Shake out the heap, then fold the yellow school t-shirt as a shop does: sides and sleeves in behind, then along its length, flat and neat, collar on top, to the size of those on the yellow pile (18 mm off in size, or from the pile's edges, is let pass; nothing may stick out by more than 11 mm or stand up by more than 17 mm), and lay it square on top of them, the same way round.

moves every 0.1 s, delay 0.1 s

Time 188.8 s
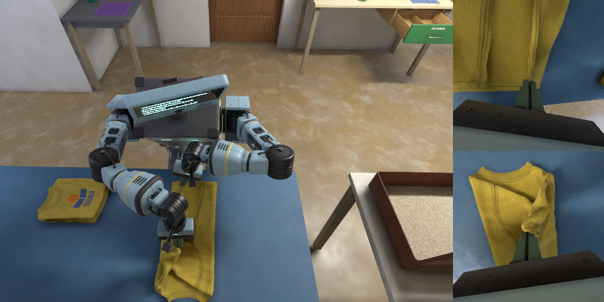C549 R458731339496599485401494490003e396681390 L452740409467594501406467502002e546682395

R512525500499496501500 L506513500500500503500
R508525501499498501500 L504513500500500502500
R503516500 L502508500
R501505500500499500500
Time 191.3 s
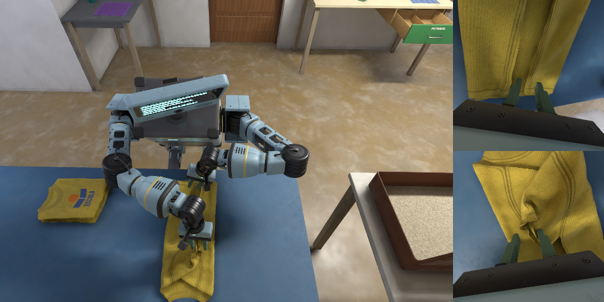C549 R474743343505598482401508515036e403688390 L463744409463593501407463502028e560689402

R509497502499510494500 L506497499500500499500
R506486503499506496500 L507488499500500496500
R503474503498502497500 L509478499499500493500
R501468503498500497500 L509474500499500492500e496476503
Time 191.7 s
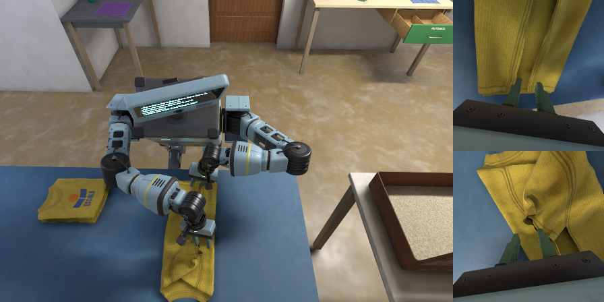C549 R477739344511597480405516527036e402687390 L466740409466594501406466502028e562687404

R501471504498499498500e495482503 L508476500500500493500e495477504
R500482502 L505485500500500496500
R500494500 L502495500500500498500
R500500499500500500500
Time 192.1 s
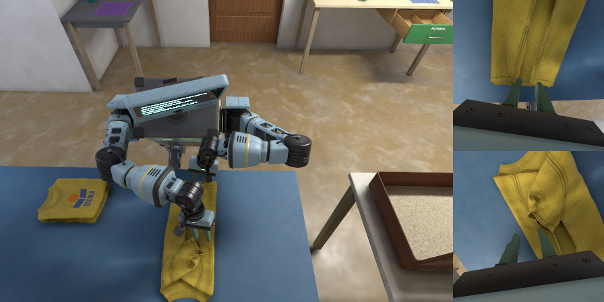C549 R477729346513597477405519525036e400681391 L469732409474597500403474502028e560679405

hold
R498500500500499500504 L501500500
R486496500500494502500 L507499498499504499500
R472492500501488504500 L513497495499507498500
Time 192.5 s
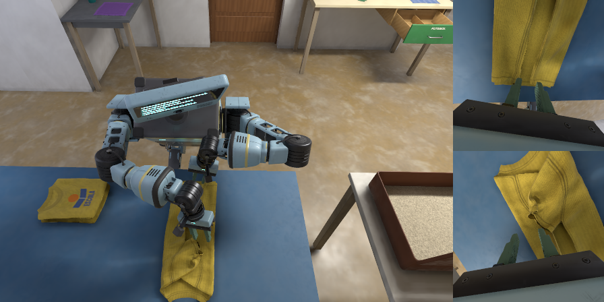C549 R476729346513597478405518524040e400681391 L469732409475597500403475503028e560678405

R465490499501485505500 L515496493498508497500
R465490499501484505500 L515496493498509496500
R466490500501484505500e473494501 L516496494498509496500
R466490499501485505500e475493502 L516496494498509497500
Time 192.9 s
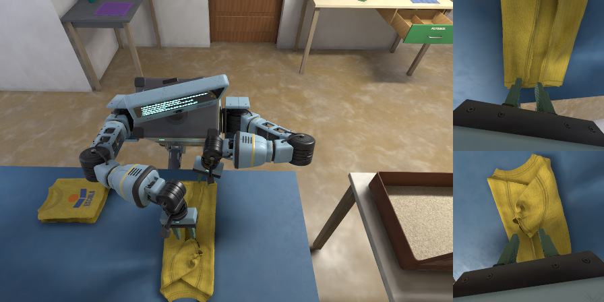C549 R461724345511598481401511502040e388679390 L476730406479598501404479517028e564679408

R465490499501485505500e476495502 L516496494498509497500
R465490499501484505500e475497503 L516497494498509497500
R465490499501484506500e478495504 L516497494498509496500
R467490499501485506500 L514496492498509496500
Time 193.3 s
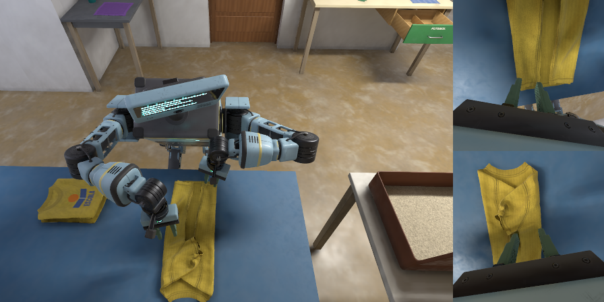C549 R447721345508598484402505481040e377677391 L482729404483599501406483529028e568681412

R473493497500484504500 L505495482498512497500
R480496495500484503500 L495494472498515497500
R483498493501484503500 L491493468498516497500
R483498493500483503500 L490493467497517497500
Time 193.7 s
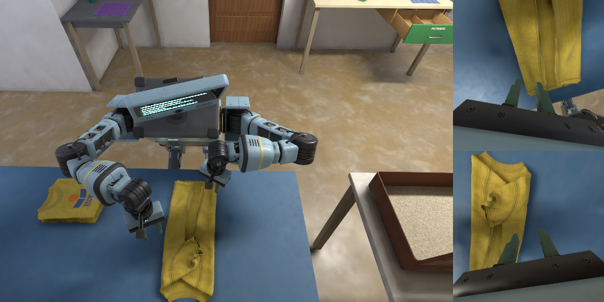C549 R435717343505599487411498455040e369676392 L484726395488599501413490549028e567681410

R483497494500483503500 L490494468497517498500e481497486
R483497494500483503500 L490494468497517498500e481497487
R483497493500484503500 L491493467497517497500e481498487
R483498493500484503500 L491493467498517497500e479497487
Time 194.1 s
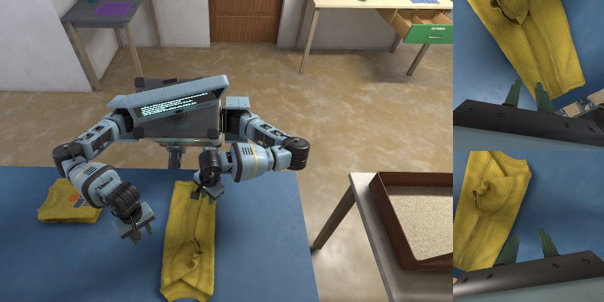C549 R427716341504599488426495433040e366677393 L480723380492600499429495570028e558680404

R482498493500483503500 L490493468497516497500
R482497493500483503500 L490493468497516497500
R483497494500483503500 L491493468497517498500
R483498494500483503500 L491494467497517498500
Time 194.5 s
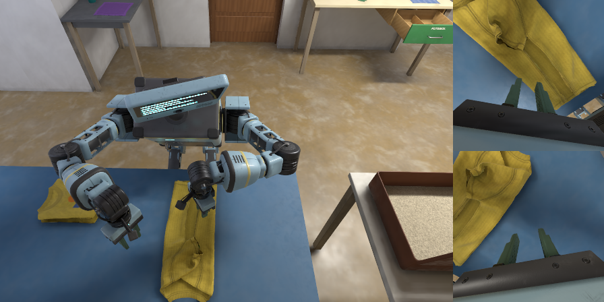C549 R419714338502599489446492416040e363678394 L476720366496600498449500586028e549679398

R483498493500484503500e494498503 L491494467497517497500
R483497493500484503500e495497503 L490493467498517497500
R483497493500483503500e495500502 L490493467498517497500
R484497494500484503500e495500502 L491494470497516498500
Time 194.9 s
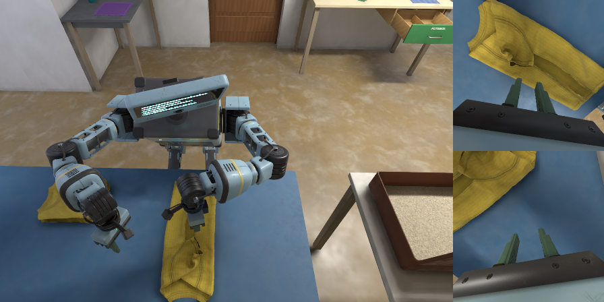C549 R413714335501599490466490407040e360678394 L472717353499600496470504595028e538679393

R490498496500490502500 L495497482498510499500
L499499494
R500500500 L500499499499500500500
hold
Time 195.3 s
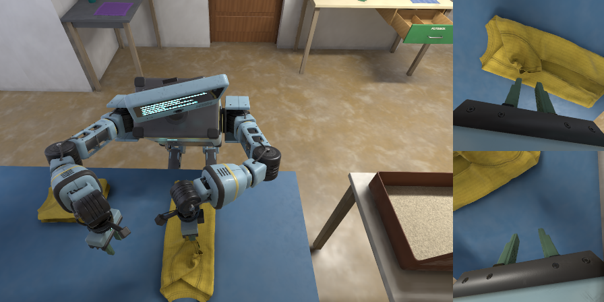C549 R408713333500599490481490402040e359678395 L470715345500600494485506599028e531678391

B500501500
B504505500
B510512500
B517520500
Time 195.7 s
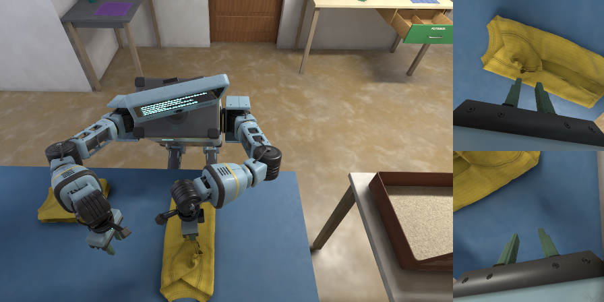C549 R408713333500599489481490402040e360678394 L470715344500600493485507599028e532678391

B521526500
B523529499
B521527499
L500500501 B517522500
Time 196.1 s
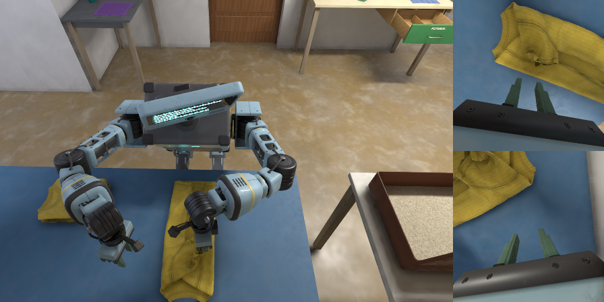C549 R419713324500599490481490402040e370678386 L481715335500600493485507599028e543678382

B511514500
B505505500
hold
hold
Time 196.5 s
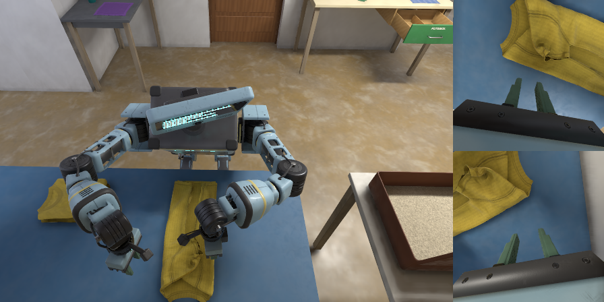C549 R426713318499599490481490402040e377678380 L488716330499600493485507599028e550678377

hold
hold
hold
hold
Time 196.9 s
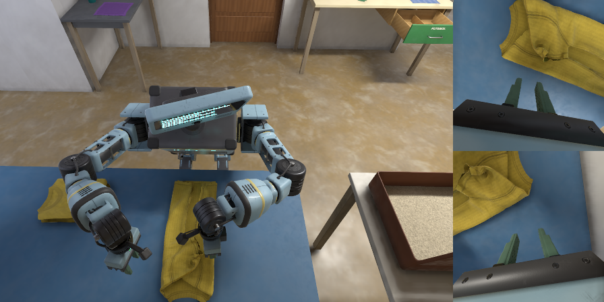C549 R425713319500599490481490402040e376678380 L487715330500600493485507599028e549678377

R515515508501497495500 L485511501502499505496
R529531516503494489500 L470523502503499511500
R534538518504493487500 L464528502504499513500
R534535518503494487500 L465526502504499513500
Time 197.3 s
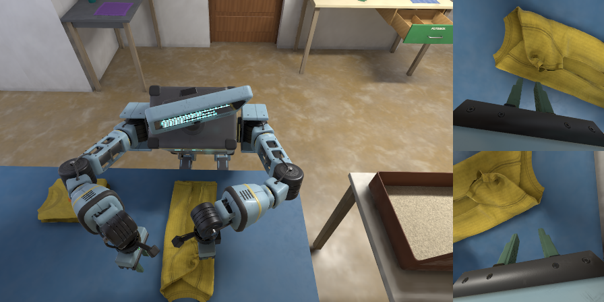C549 R433722323510599493486494401040e375682380 L479722331490599496483502599024e548682375

R534535519503494487500e494525498 L465526503503499513500e493521495
R532534517503494487500e496524498 L467526503503499512500e493521496
R520528511502496492500 L480522501502499508500e496517497
R507520504 L493519500e501513499
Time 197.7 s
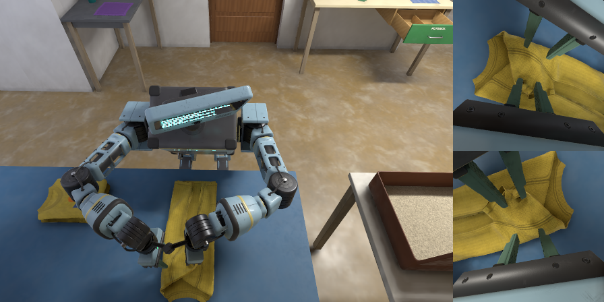C549 R447737330528596499494500400040e372694379 L464733331472596501482494598024e544692373

R501516501 L498517501e502509500
R500517500 L499518501e502508500
R500517499 L499517500
R500517500 L500517501
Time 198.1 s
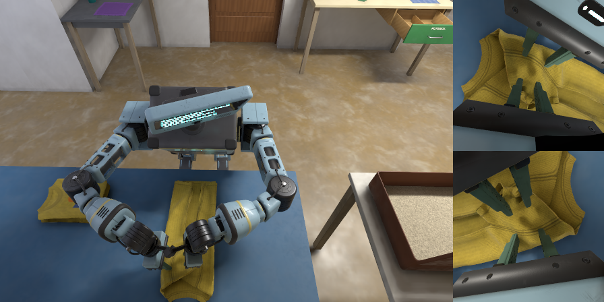C549 R448745331529596499494501400040e372698378 L463741332471596500482494598024e544696372

R501510500 L506510502500501499500
L513503502500500497500
L516501503500500497500
L516501503500500497500
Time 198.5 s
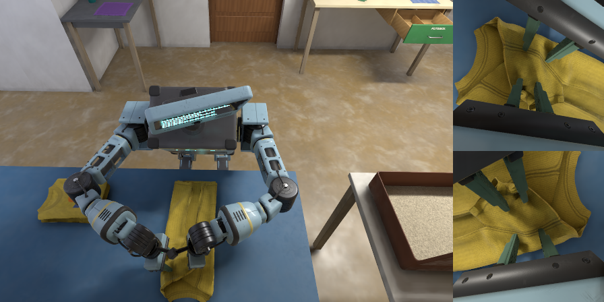C549 R448748331529596499494500400040e372700378 L467745332473596500482494598024e546699373

L516501503500500497500
L516500502500500497500
L516500503500500496500
L516500503500500496500
